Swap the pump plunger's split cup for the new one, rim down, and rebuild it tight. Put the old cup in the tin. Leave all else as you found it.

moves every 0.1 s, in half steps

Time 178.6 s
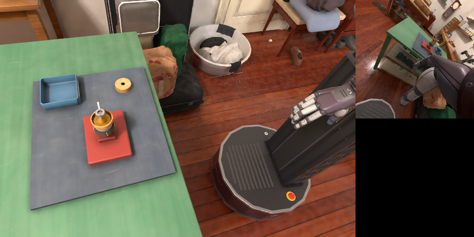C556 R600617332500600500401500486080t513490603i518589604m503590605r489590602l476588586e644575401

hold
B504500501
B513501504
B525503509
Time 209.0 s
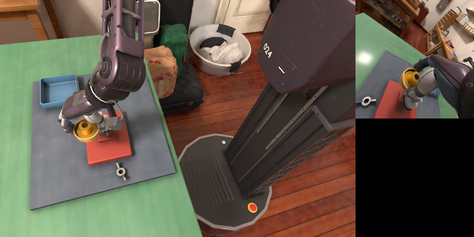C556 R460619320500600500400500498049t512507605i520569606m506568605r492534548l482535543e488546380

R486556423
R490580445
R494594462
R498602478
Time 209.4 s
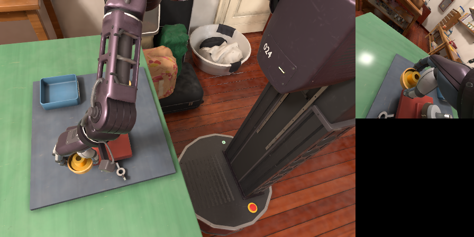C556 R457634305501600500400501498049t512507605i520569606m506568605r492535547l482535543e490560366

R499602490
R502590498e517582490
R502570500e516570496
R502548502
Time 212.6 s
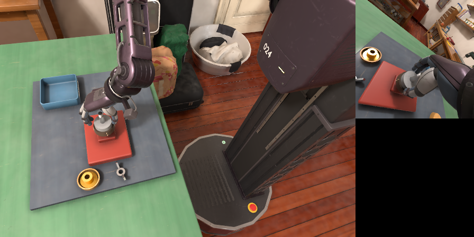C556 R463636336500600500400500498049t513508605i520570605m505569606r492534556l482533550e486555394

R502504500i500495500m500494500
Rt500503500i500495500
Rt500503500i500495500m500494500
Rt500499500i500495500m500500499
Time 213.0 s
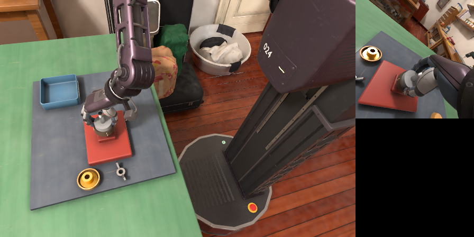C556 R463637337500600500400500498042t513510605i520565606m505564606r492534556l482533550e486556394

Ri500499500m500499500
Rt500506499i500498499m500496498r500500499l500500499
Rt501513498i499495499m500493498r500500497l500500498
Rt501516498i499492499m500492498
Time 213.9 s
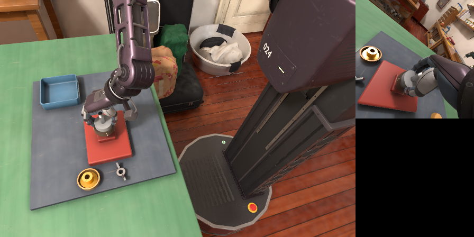C556 R463637337500600500400500498039t513511605i520563606m505562605r492534551l483533547e486556394

R504442498t501516498r500500498l500500498
R504420500
R502418504
R500436518r500501498l500501498
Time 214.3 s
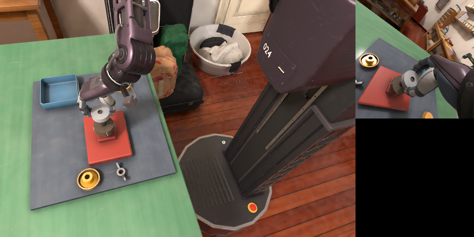C556 R463623337500600500400500498039t512511605i520563606m505562606r492534549l482533545e487548398

R498460542
R494480577e516482577
R491498602e522492596
R491522604r499501499l500501499e524510594
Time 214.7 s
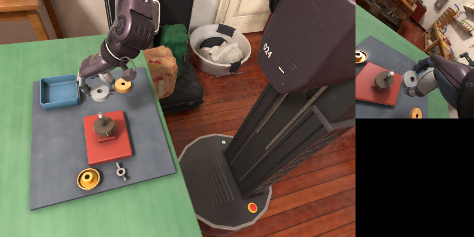C556 R462618348500600500400500498039t512511605i520563606m505562606r492535548l482534543e490544412

R493548589e523532580
R495580565e514564553
R497602543e508584533
R498614522
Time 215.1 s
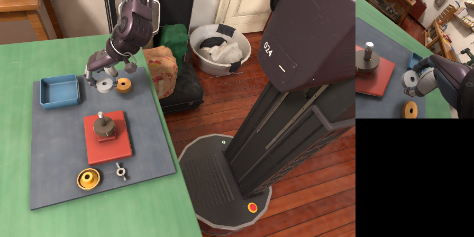C556 R461630365500600500400500498039t512511605i520563606m505562606r491535547l482535542e493555424

R501614510e502588496
R502592504e501568488
R502570500
R502542498
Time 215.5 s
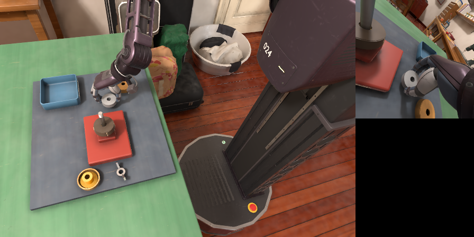C556 R460652367500600500400500498039t512511605i520563606m505562606r491535547l482535542e493569422

R502524498t501512499i500494499m500493498
R502510498t500504500i500498500m500498500
R502504498t500499500i500501500m500501500
Rt500497500i499504500m500503500
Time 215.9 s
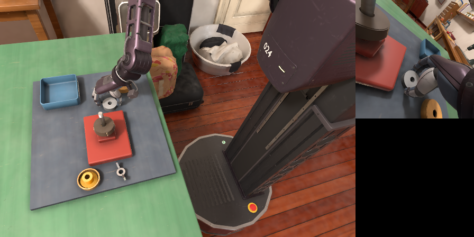C556 R460657367500600500400500498041t512509605i520563606m506563606r491535547l482535542e493572421

R502500500t500496500i500505500m500505500
Rt500491500i500511500m500513500r500500503l500499503
Rt500496500i500508500m500510500r500499503
Rt500499500r500499506l500498505
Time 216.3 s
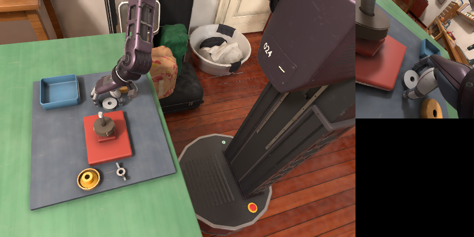C556 R460657367500600500400500498055t512503605i520572606m506571606r491535548l482534544e493572421

R502486498t500497499i500506499m500507499l500499502
R502464498t500496500m500505500l500500501
R502434498i500504500r500500502l501500501
R502408496t500499500m500501500r500500502e502442522
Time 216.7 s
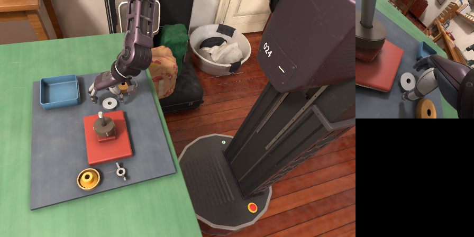C556 R460650367500600500400500498067t512499605i520579605m506579606r491534554l482533547e494568423

R503394490e502434518
R504388481l500500501
R506398463l500500501e495440488
R508414443l500500501
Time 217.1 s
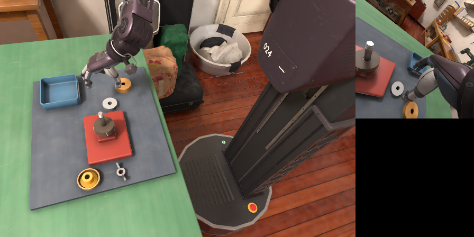C556 R461629363500600500400500498067t512500604i520579606m506579605r491534555l482533549e494555425

R510438421l500500501
R512468402l500500501e473474412
R513494400e475476394
R513512410e481488399
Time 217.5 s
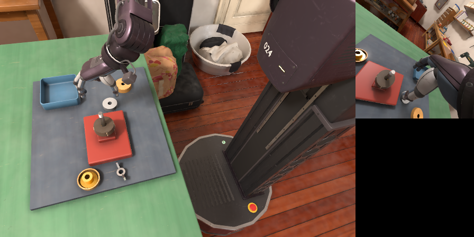C556 R462621348500600500400500498067t512500604i520579606m506579605r491534555l482533549e488549408

R509534435e488502423
R506558463e492520443
R503570488
R504570498
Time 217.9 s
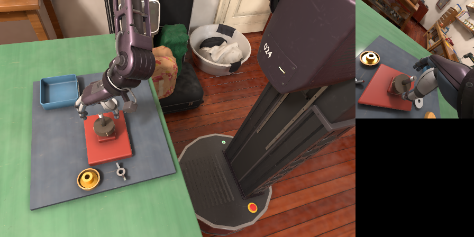C556 R463629337500600500400500498067t512500604i520579606m506579605r491534555l482533550e486552396

R502558500t500505500i500496500m500495500
R502542498
R502522498t500505500i500496500m500495500
Rt500505500i500496500m500495500
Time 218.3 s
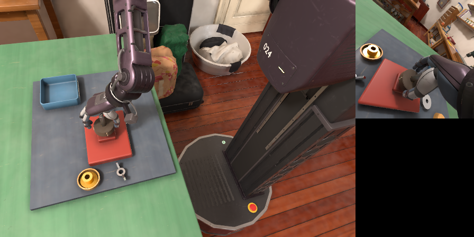C556 R463640336500600500400500498058t512504604i520575606m506575605r491534555l482533550e486559394

Rt500505500i500496500m500495500
Rt500505500i500496500m500495500
Rt500499500i500496500m500495500
Rt500499500i500496500m499500500
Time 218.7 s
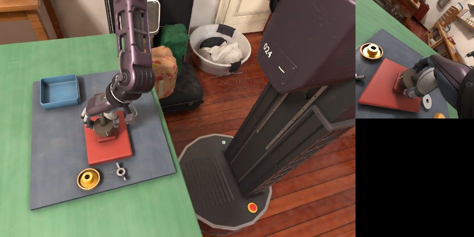C556 R463640337500600500400500498051t512507604i520571606m506570605r491534555l482533550e486560394

Ri500495500m500501500
Ri500499500m500501500
Rt501506500i500499500m500496499
Rt501512500i500497500m500493499r500500498l501500498
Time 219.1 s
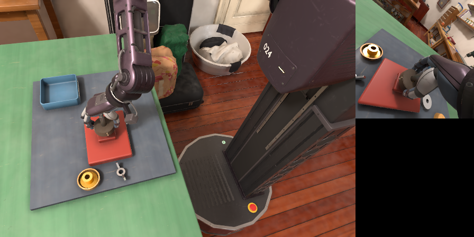C556 R463640337500600500400500498050t513506604i520569606m505569605r491534555l482533550e486559394

Rt501516499i499494499m500492498
R504496500t501514499i499493499m500493499r500500498
R504478500t500514499i499492499m500492499r500500498l500500498
R502456498r500500498e501464506
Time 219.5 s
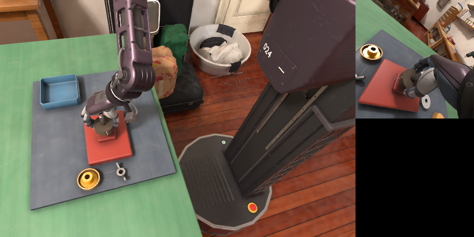C556 R464638337500600500400500498048t513507605i520569605m505568605r492534552l482533547e486559395

R502436498m500493499r500500498l500500498
R502428498
R502426500r500500498l501501498
R500432502
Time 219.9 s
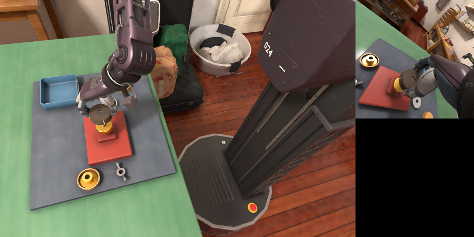C556 R463624337500600500400500498048t512507605i520569605m505568605r492534550l482534545e487549397

R487448511500504500500e508462515
R471466525500510500500r500501498l500500498
R447482548500516500500
R428492564500520500500
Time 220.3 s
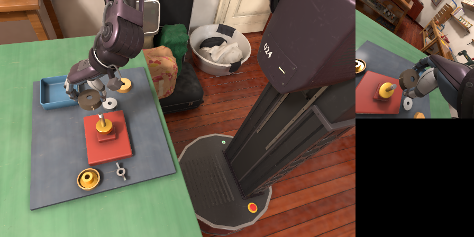C556 R455618344500600500400500506048t512507605i520569605m505568605r492535548l482534543e488544402

R418502575500522500500
R414506578502524500500r500501499l500501500e506508534
R414512576502524502500e502512520
R415518573500524502500e499522514
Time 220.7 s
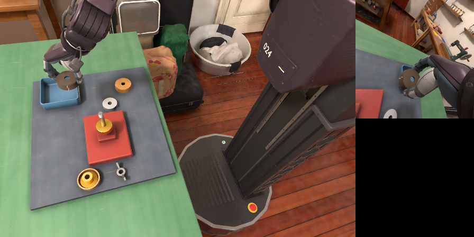C556 R440619358501600500402501520048t512507605i520569605m505568605r492536548l482535543e489546409

R421536571500522502500e499532510
R429554566500520502500e496544498
R443574552500516502500e493564491
R460586536500512502500e497574486
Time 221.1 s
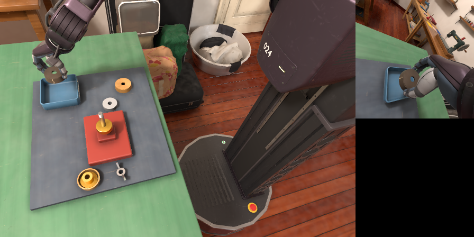C556 R424632372500600500406501535048t512507605i520569605m505568605r492536547l482535543e488555409

R480580518
R494562505
R502534498
hold
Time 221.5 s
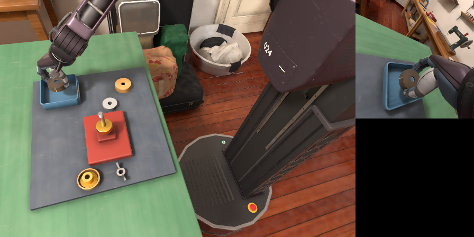C556 R422642374500600500407500536048t512507605i520569605m505568605r492536547l482535543e488565406

hold
hold
R502520500
R502542502
R502552504
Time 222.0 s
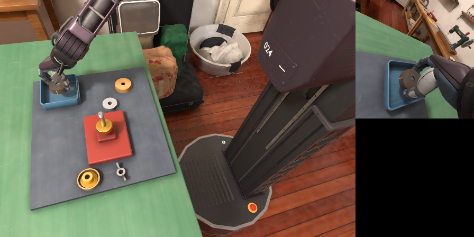C556 R422646374500600500407500536048t512507605i520569605m505568605r492536547l482535543e488568405

R502548504
R504536500
R504522498t500511499i500495500m500495499
R502510498t500504500i500498500m500498500
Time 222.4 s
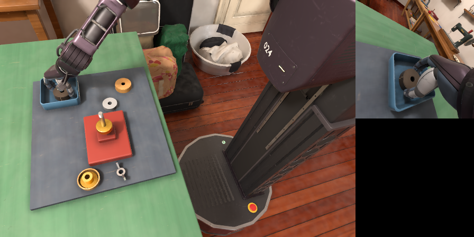C556 R422654374500600500407500536048t512507605i520569605m505568605r492536547l482535543e489574403

R502504500t500499500i500501500m500501500
Rt500497500i500503500m500503500
Rt500495500i500505500m500505500
Rt500495500i500506500m500508500r500500501l500500502
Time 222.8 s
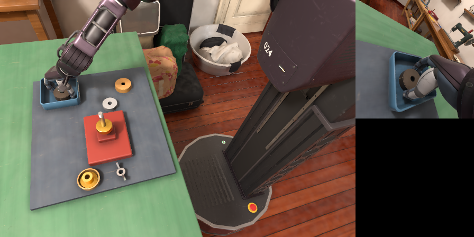C556 R422655374500600500407500536057t512503605i520573605m505572605r492536547l482535543e489574403

Rt500498500m500505500r500498506l500499503
Rr500498505l500498505
Rr500499502l500499503
Rr500500502l500500503
hold
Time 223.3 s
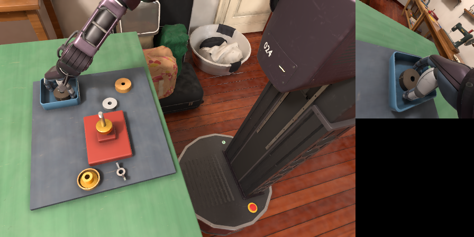C556 R422655374500600500407500536061t512502605i520576605m505576605r492534553l482533548e489574403

R500496500r500499502
Rr500500502l500500501
Rl501499501
hold
hold
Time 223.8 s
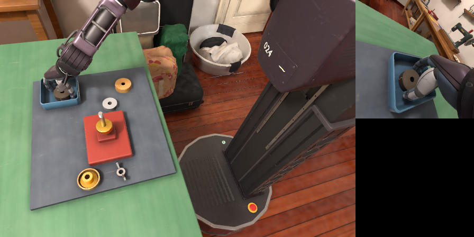C556 R422655375500600500407500536061t512502605i520576605m505576605r492534555l482533550e489574403

R504474500
R504448500t500498500i500503500m500503500e494458517
R512432503500496500500e498446534
R529434507500492498500e503446548
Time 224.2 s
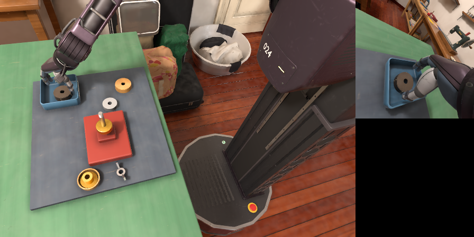C556 R423647375500600500406500535065t512500605i520578605m505578605r492534555l482533550e488567406

R560452518500486498500
R591474526502480500500
R610492532500474500500
R616498534500472500500e547500602
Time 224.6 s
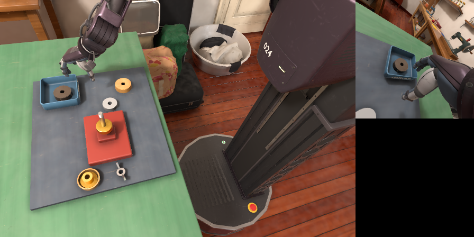C556 R441640380499600500402500520066t512500605i520579605m505579605r492534555l482533550e493560423

R616502534500472498500
R616506532500474498500
R606514529500476498500
R589524525500478500500e550528557
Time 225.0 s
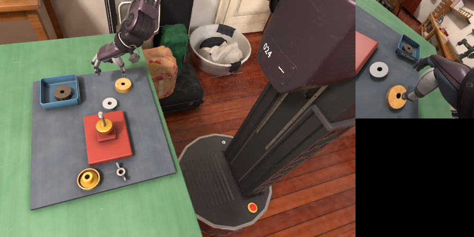C556 R463642387500600500400500503066t512500605i520579605m505579605r492534555l482533550e504562440

R554532516500486500500
R525534507
R508526501
hold
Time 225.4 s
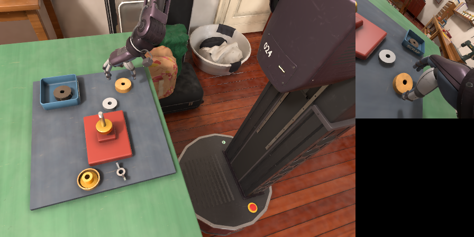C556 R468648388500600500400500498066t512500605i520579605m505579605r492534555l482533550e507567444

hold
hold
R504520496
R506542495t501505500i500495500m500495500
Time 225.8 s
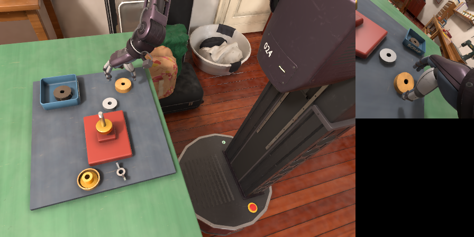C556 R469650388500600500400500498066t512500605i520579605m505579605r492534555l482533550e507568444

R506542495
R502528498i500495500m500495500
R502512498t500505500i500495500m500495500
R502504498t500505500i500495500m500495500
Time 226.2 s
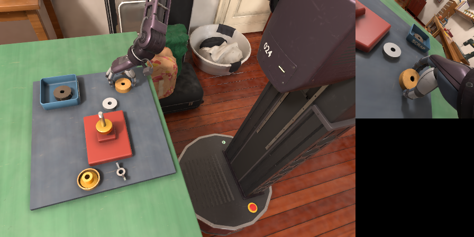C556 R469656388500600500400500498055t513505605i520573605m505573605r492534555l482533550e506571441

Ri500495500m500495500
Rt500499500i500499500m500495500
Rt500502500i500499500m500499500
Rt500509500i500497500m500498499r500500499l500500499
Rt501515499i499494500m500496499r500500497l500500498
